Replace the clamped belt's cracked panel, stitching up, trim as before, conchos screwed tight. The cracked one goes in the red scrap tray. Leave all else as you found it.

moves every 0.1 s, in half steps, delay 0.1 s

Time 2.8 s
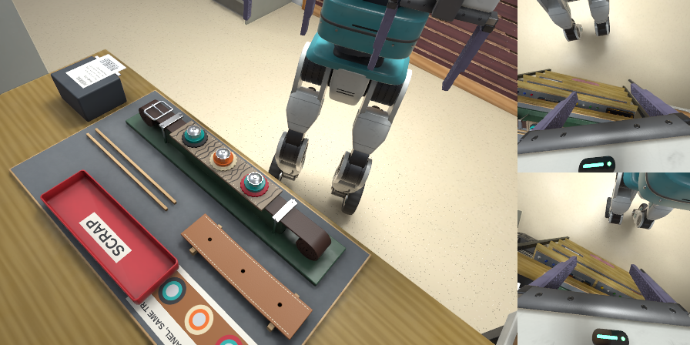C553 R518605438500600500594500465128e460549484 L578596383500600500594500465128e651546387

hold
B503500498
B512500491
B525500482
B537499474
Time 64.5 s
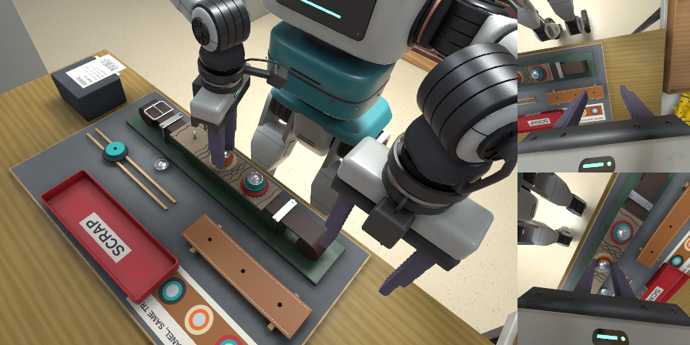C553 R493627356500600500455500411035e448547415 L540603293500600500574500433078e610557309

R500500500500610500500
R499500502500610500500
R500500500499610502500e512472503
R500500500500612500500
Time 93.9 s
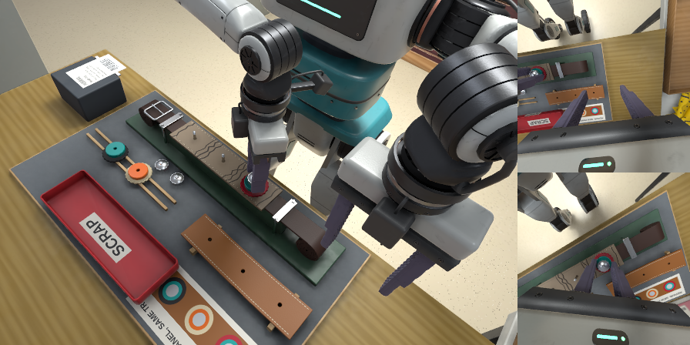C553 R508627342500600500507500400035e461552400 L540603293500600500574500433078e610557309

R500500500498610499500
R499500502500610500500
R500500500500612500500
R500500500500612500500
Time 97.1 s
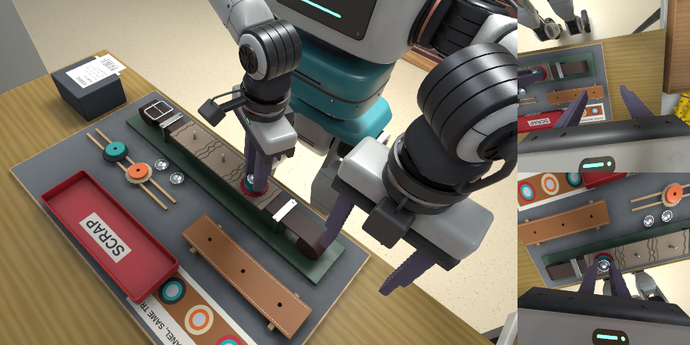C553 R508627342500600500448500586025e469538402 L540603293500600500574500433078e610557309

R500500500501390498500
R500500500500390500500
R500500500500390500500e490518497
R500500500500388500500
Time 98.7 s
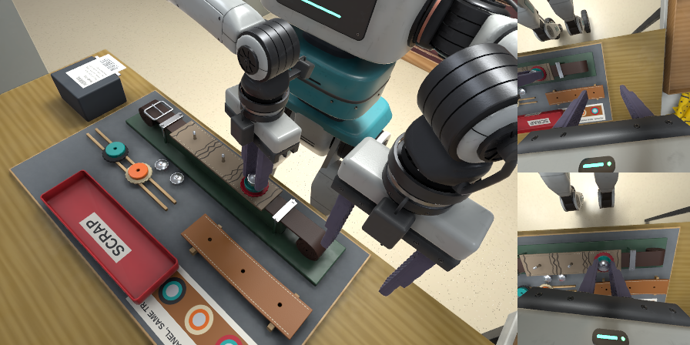C553 R508627342500600500567500426025e460555400 L540603293500600500574500433078e610557309

R500500500500388500500
R500500500500390500500
R500500500500398500510
R500500500500434500500
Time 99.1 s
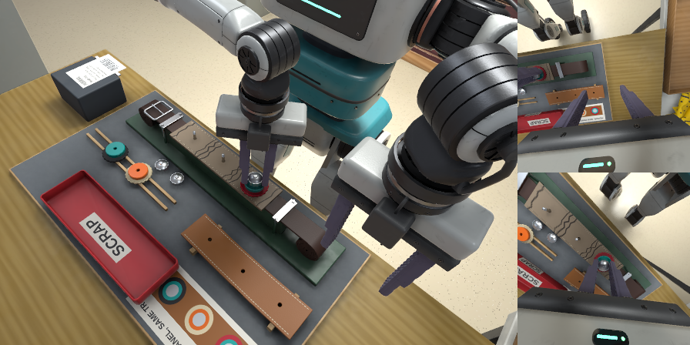C553 R508627342500600500600500500025e460558400 L540603293500600500574500433078e610557309

hold
hold
hold
hold
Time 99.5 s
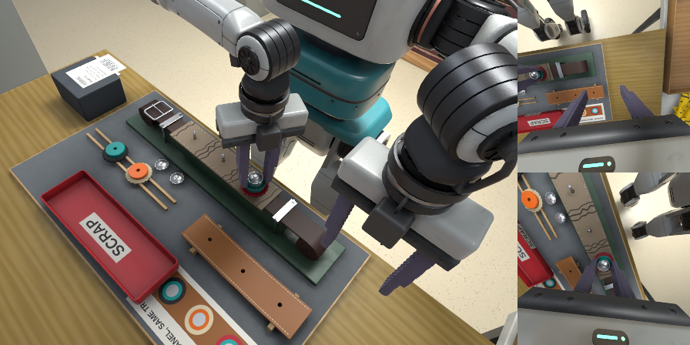C553 R508627342500600500596500529035e460559399 L540603293500600500574500433078e610557309

hold
hold
R500500500500546500500
R500500500500592500500e504482500
R500500500500610500500
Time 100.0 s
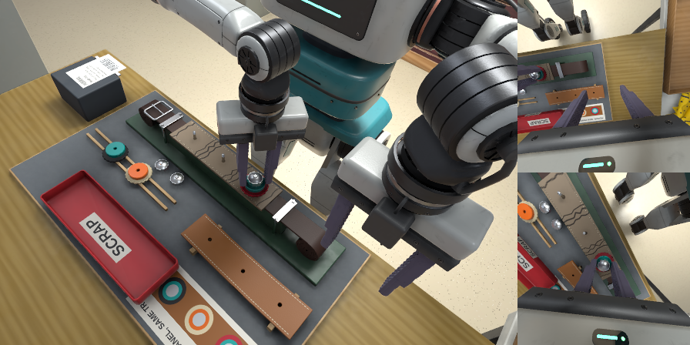C553 R508627342500600500600500506035e460559400 L540603293500600500574500433078e610557309

R502498501500610500500
R500500500500610500500
R500500500500612500500
R500500500500612500500
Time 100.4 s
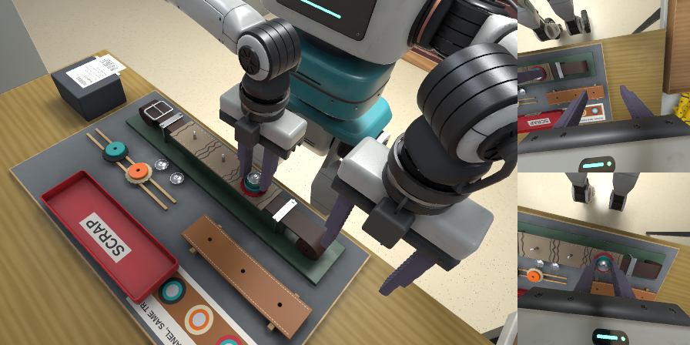C553 R508627342500600500572500430035e460555400 L540603293500600500574500433078e610557309

R500500500500610500500
R500500500500610500500
R500500500500612500500
R500500500500612500500e505478503
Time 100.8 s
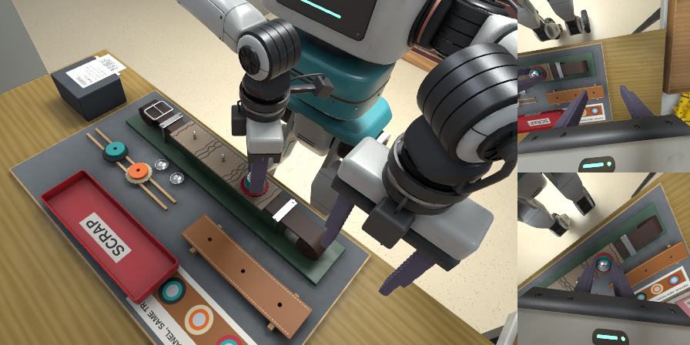C553 R508627342500600500497500400035e461553400 L540603293500600500574500433078e610557309

R500500500500612500500
R500500500500610500500
R500500500500610500500
R500500500500612500500
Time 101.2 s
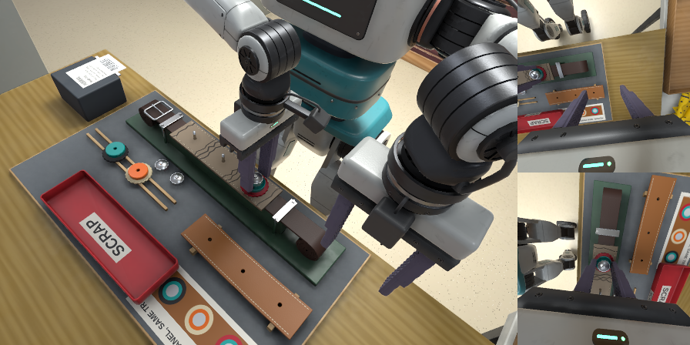C553 R508627342500600500417500444035e463548401 L540603293500600500574500433078e610557309

R500500500499612502500
R500500500499610502500e512476503
R500500500500610500500
R500500500500610500500
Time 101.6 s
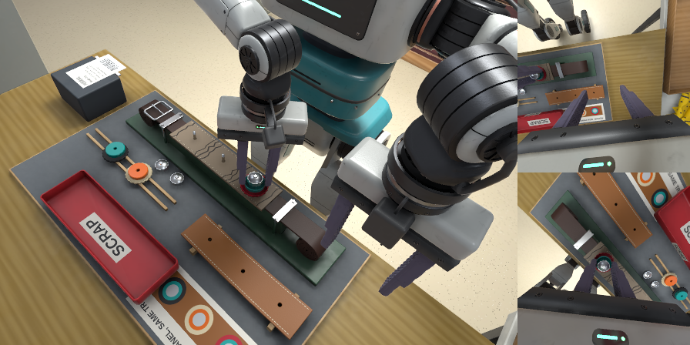C553 R508627342500600500401500513035e464544401 L540603293500600500574500433078e610557309

R500500500500612500500e516472505
R500500500500612500500
R500500500500610500500
R500500500500610500500
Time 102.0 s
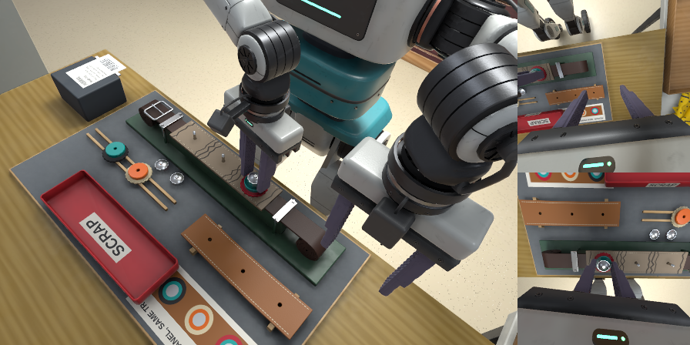C553 R508627342500600500444500583035e468539402 L540603293500600500574500433078e610557309

R502500501500612500500
R502498501500612500500
R500500500500602500500
R500500500500564500500
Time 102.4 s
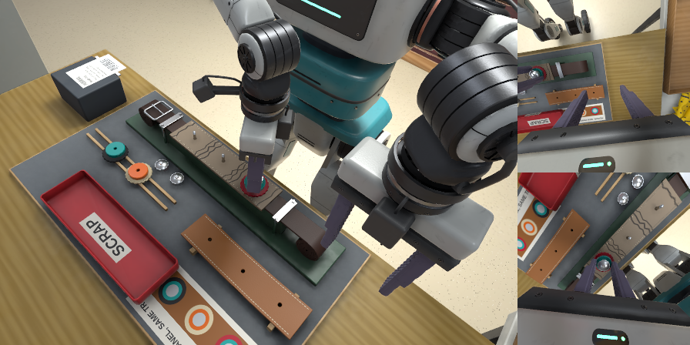C553 R508627342500600500523500597035e472534403 L540603293500600500574500433078e610557309

hold
hold
R500500500500500500484
hold
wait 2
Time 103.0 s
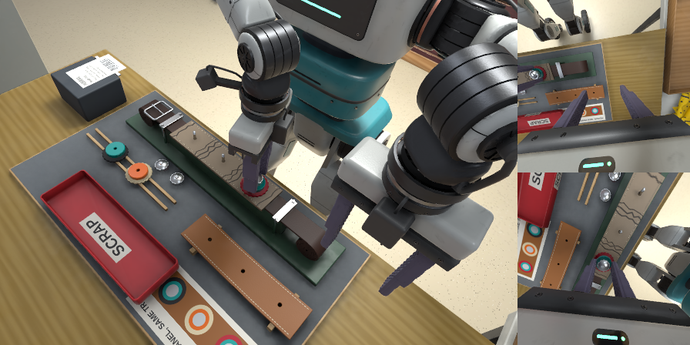C553 R508627342500600500541500591035e474532403 L540603293500600500574500433078e610557309

hold
hold
R500500500500492500500
R500500500500454500500
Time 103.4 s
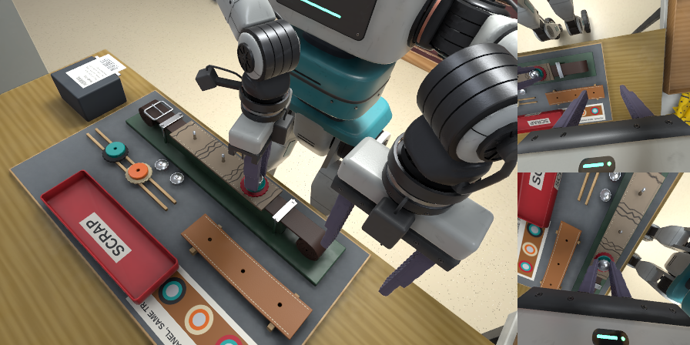C553 R508627342500600500540500591025e474532403 L540603293500600500574500433078e610557309

R500500500500412500500
R500500500500392500500
R500500500500390500500
R500500500500390500500
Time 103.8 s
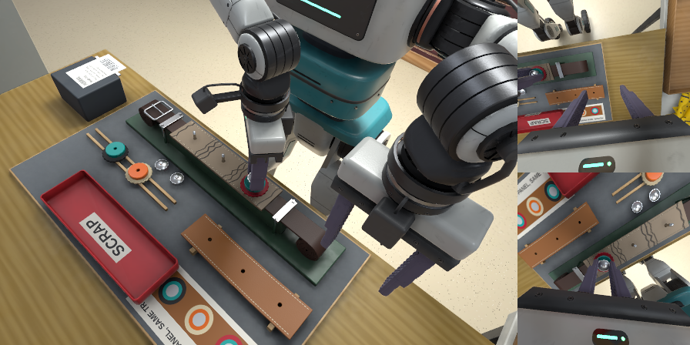C553 R508627342500600500477500597025e470536402 L540603293500600500574500433078e610557309

R500500500500388500500
R500500500500388500500e488520497
R500500500500390500500
R500500500500390500500
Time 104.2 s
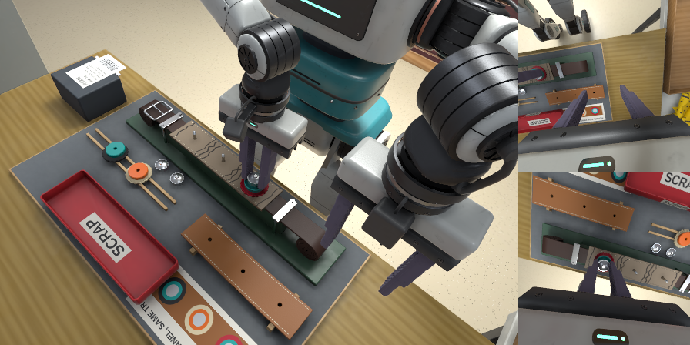C553 R508627342500600500413500548025e466541402 L540603293500600500574500433078e610557309

R500500500500388500500
R500500500500388500500
R500500500500390500500
R500500500500390500500
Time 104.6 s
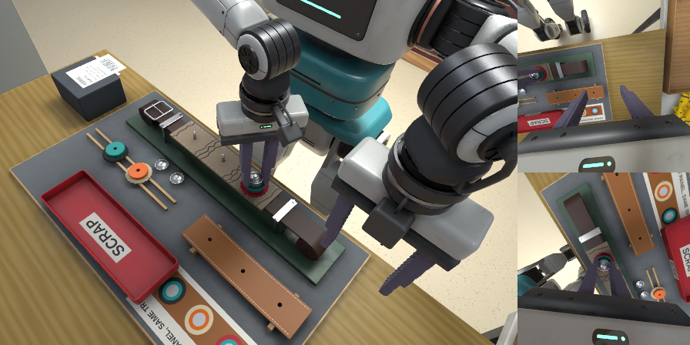C553 R508627342500600500409500458025e463547401 L540603293500600500574500433078e610557309

R500500500500388500500
R500500500500388500500e495516497
R500500500500390500500
R500500500500390500500
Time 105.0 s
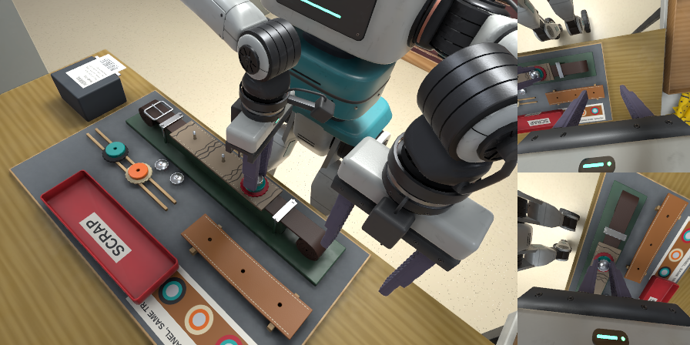C553 R508627342500600500460500408025e462550401 L540603293500600500574500433078e610557309

R500500500500388500500
R502500501500388500500
R502500501502390501500
R500500500502390501500e501506498
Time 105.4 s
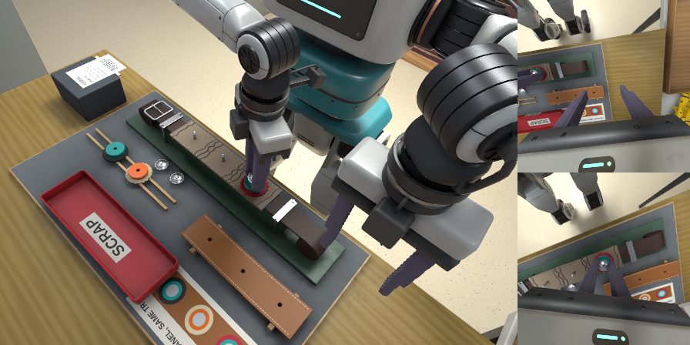C553 R508627342500600499542499409025e460554400 L540603293500600500574500433078e610557309

R500500500500388500500
R500500500500388500500
R500500500500390500500
R502500501500390500500
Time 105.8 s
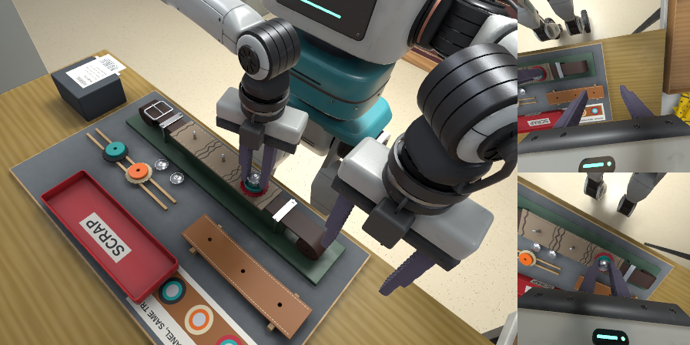C553 R508627342500600500595500470025e460557400 L540603293500600500574500433078e610557309

R500498500500396500500
R500494500502434501500
R500492500
R500494500500496500500
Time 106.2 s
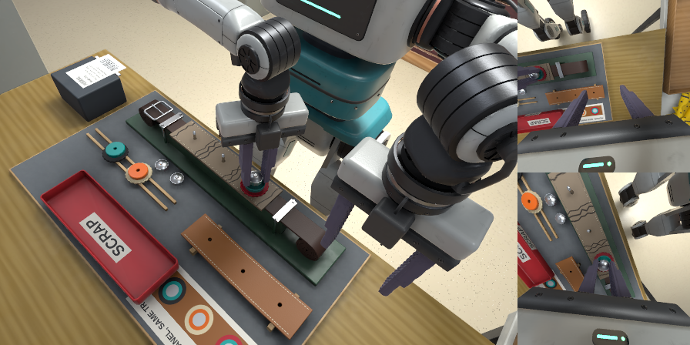C553 R508626342500600500596500529025e460559400 L540603293500600500574500433078e610557309

R500498500
hold
hold
R500488500500504500500
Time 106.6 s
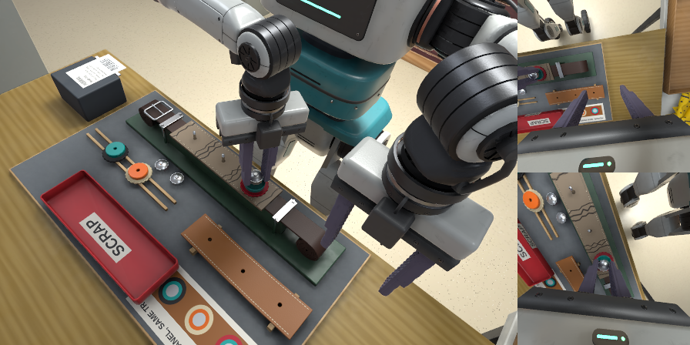C553 R508626342500600500596500530025e460559400 L540603293500600500574500433078e610557309

R497476501500510500500
R482474503500520500500
R465480504500530500500
R448490506500536500500
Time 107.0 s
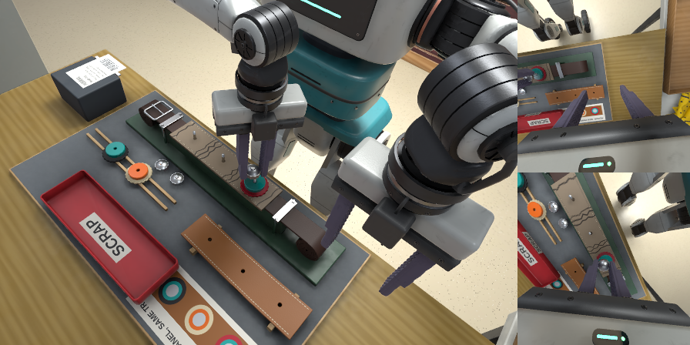C553 R506621343500600500598500519025e459557401 L540603293500600500574501433078e610557309

R438498507500536500500
R435500507500536500500
R437500508502536501500
R437502508502536501500
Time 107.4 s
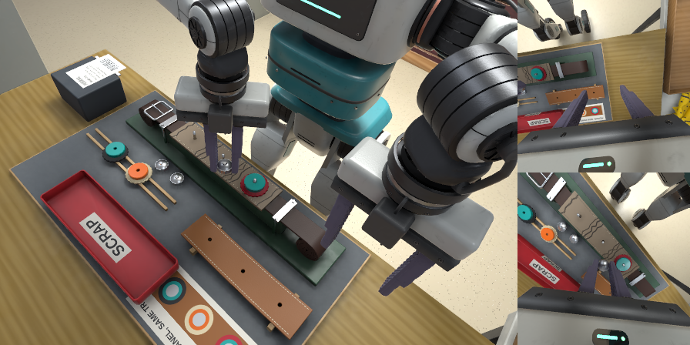C553 R492621344501600500600499491025e452556406 L540603293500600500574500433078e610557309

R440506506500536500500
R450516505499536502500e479500523
R462526505501536503500e485502517
R476538504500536500500
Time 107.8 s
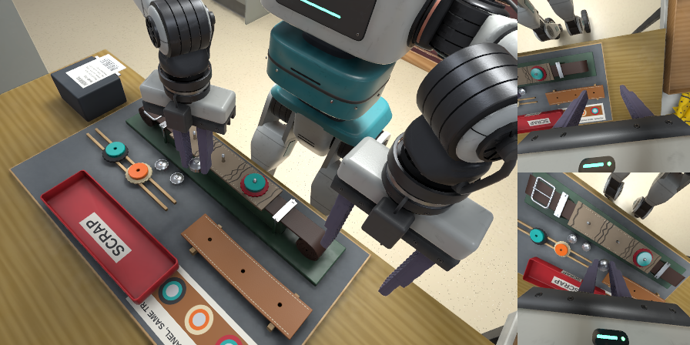C553 R480624346500600500592500461025e446557412 L540603293500600500574500433078e610557309

R485550502500536500500
R493558500500536500500
R498562499499534502500
R502564501500526500500
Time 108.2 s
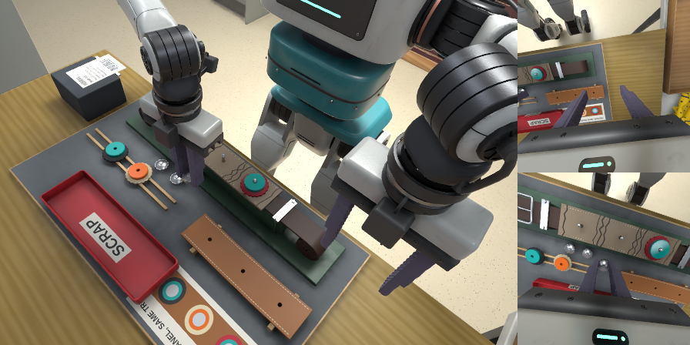C553 R478634346500600500580500440025e445561413 L540603293500600500574500433078e610557309

R502560501500514500500
R500546500
R500532500498502499515
R501514498
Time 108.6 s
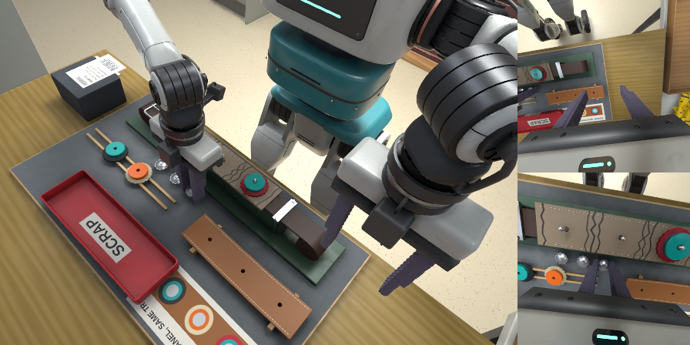C553 R478646346500600500574500433025e445567412 L540603293500600500574500433078e610557309

R500504500500500500500
hold
hold
hold
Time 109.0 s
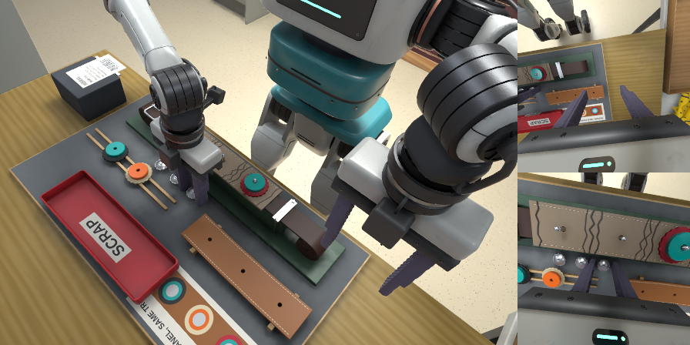C553 R478647346500600500574500433040e444568412 L540603293500600500574500433078e610557309

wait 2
R500486500
R500466500
R500440500
R503420499500500500525
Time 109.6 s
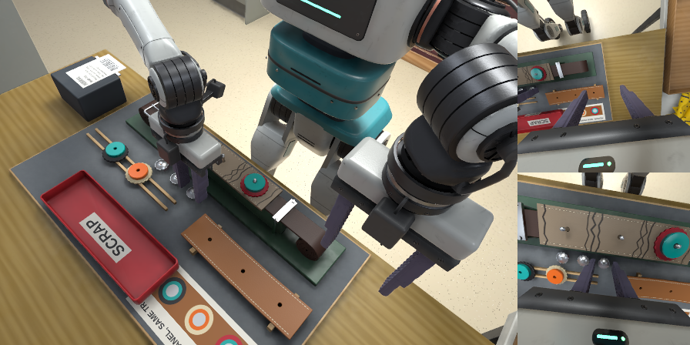C553 R478642346500600500574500433040e444566412 L540603293500600500574500433078e610557309

R514406499
R533408496
R566438491e534460474
R593472489
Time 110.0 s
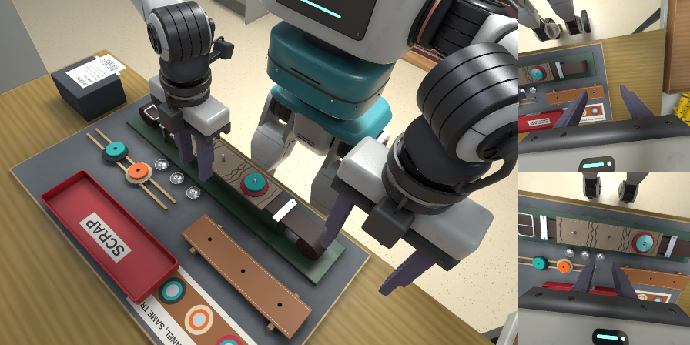C553 R483623345500600500574500432046e446557412 L540603293500600500574500433078e610557309

R606492487
R601498488
R571502491
R541506494
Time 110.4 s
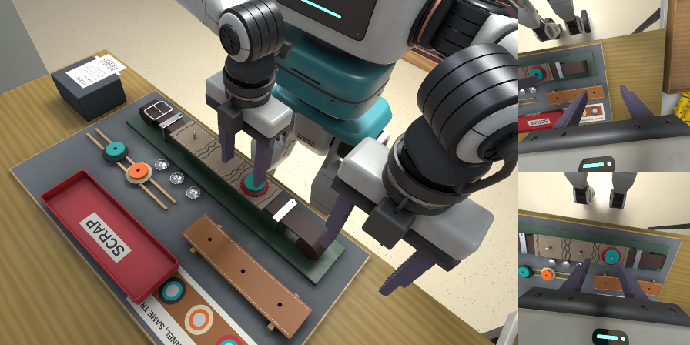C553 R504621343499600500574501433065e457553403 L540603293500600500574500433078e610557309

R518506497
R507504500
hold
hold
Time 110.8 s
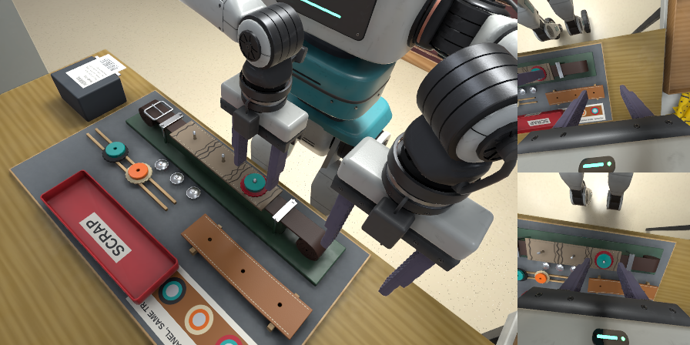C553 R508622342500600500574500433065e461554400 L540603293500600500574500433078e610557309

R500500500
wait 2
R500510500
R500520500
R500530500
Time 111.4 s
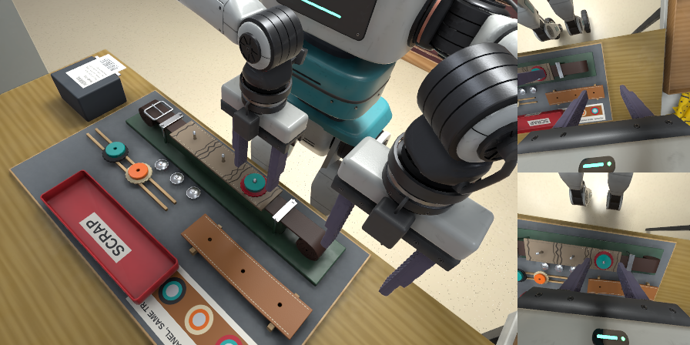C553 R508624342500600500574500433065e460555400 L540603293500600500574500433078e610557309

R500536500
R500532500
R500522500
hold
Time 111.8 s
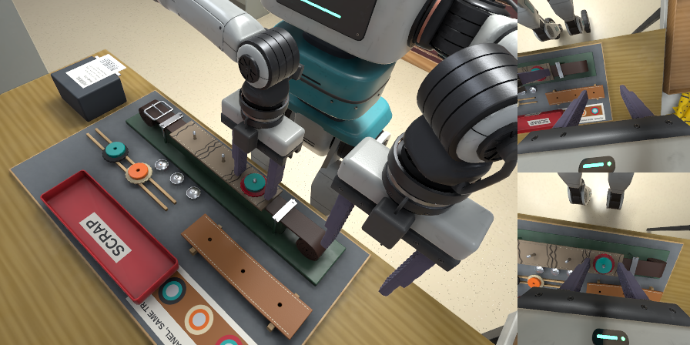C553 R508630342500600500574500433065e460557400 L540603293500600500574500433078e610557309

hold
R500500500500500500471
hold
hold
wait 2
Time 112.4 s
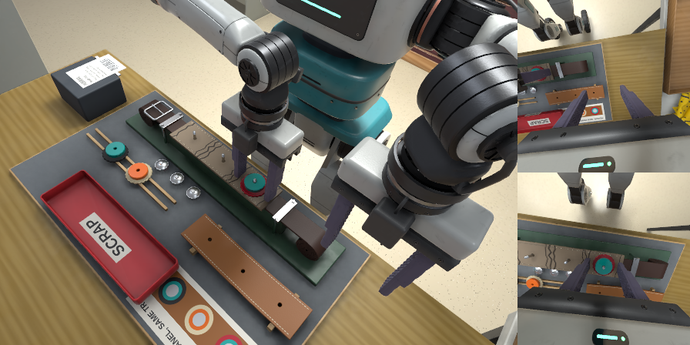C553 R508631342500600500574500433057e460558399 L540603293500600500574500433078e610557309

hold
R500498500
R500486500
R500474500
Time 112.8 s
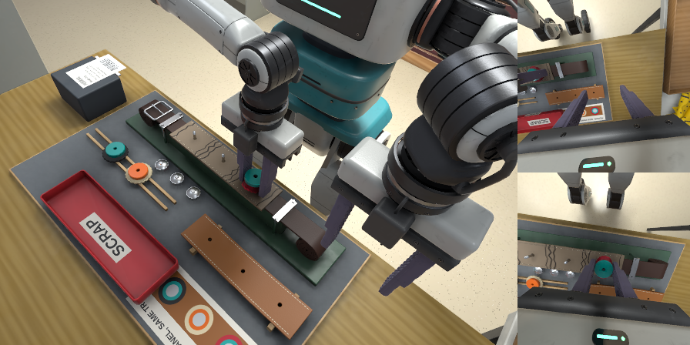C553 R508631342500600500574500433039e460558399 L540603293500600500574500433078e610557309

R498470499
R500474500
R500482500
R500490500
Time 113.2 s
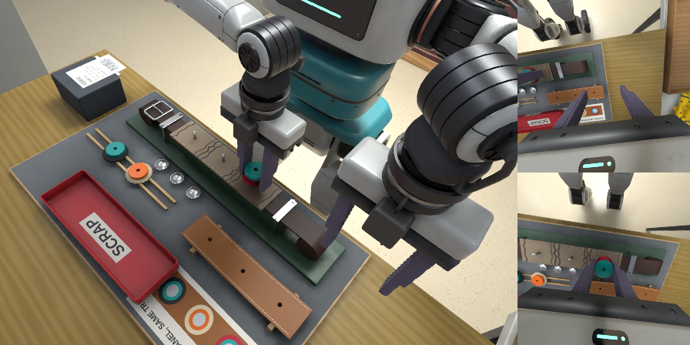C553 R508625342500600500574500433039e460555400 L540603293500600500574500433078e610557309

hold
hold
hold
R496488500
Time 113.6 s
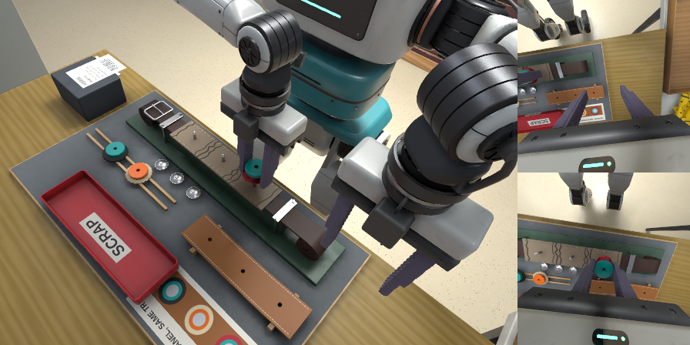C553 R508624342500600500574500433039e460555400 L540603293500600500574500433078e610557309

R483478501
R451482501
R422492502
R405498503
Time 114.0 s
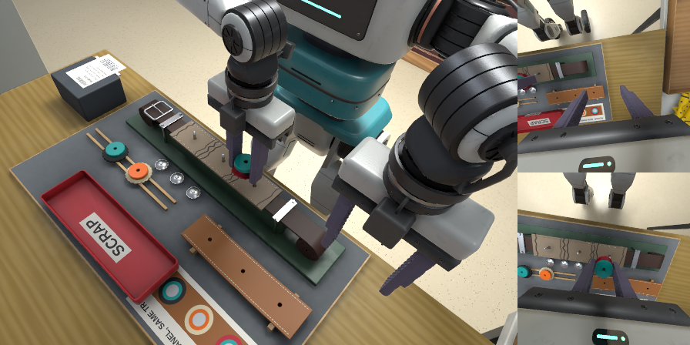C553 R501621342500600500574500433039e458554402 L540603293499600500574501433078e610557309

R400500503
R398500502
R398502502
R403516502e472508527
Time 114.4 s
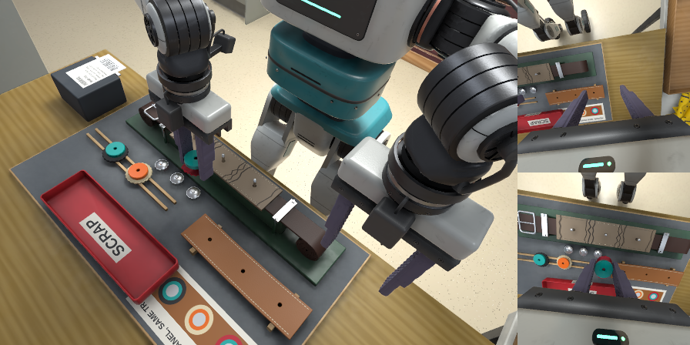C553 R479621343500600500574500433039e448555410 L540603293499600500574501433078e610557309

R415536502e476514525
R443564501
R471584501
R491584499
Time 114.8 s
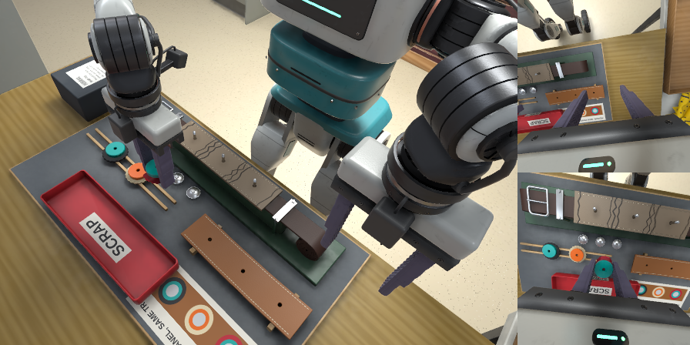C553 R464631343500600500574500433039e443559415 L540603293500600500574500433078e610557309

R498570499
R500548500
R500530500499500502526
R500514500
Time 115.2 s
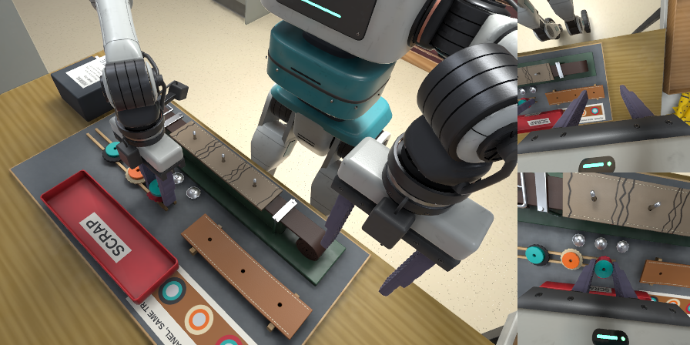C553 R463645343500600500574500433039e442567415 L540603293500600500574500433078e610557309

hold
hold
hold
hold
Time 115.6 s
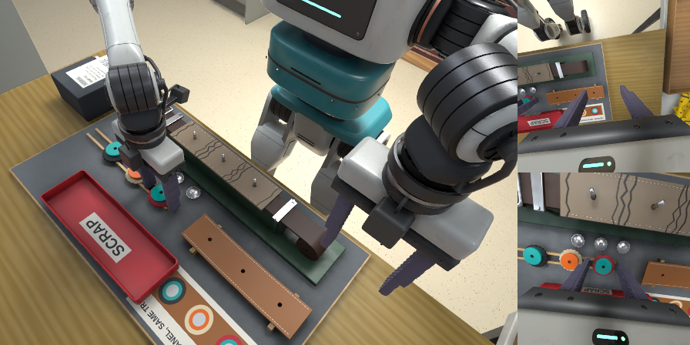C553 R463646343499600500574500433065e442568415 L540603293500600500574500433078e610557309

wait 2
R500484500 L497502505500504500500
R500470500500502500500 L493506512499512502500
R500460500500512500500 L488510521500522504500
R500458500500522500500 L483514527500528507500
